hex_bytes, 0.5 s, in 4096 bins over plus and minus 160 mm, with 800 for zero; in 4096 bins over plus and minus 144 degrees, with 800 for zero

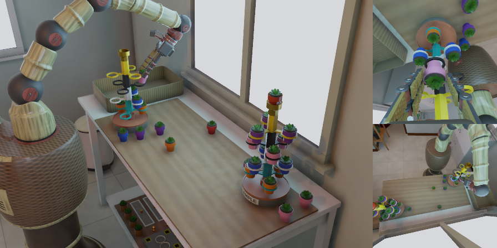R -205 710 1720, -64 76 -12, 17 -1 -99, 46. Base. Camera 992, -1 50 87, 100 2 0

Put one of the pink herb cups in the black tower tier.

83C7FD8F08038147FEAB3800800800
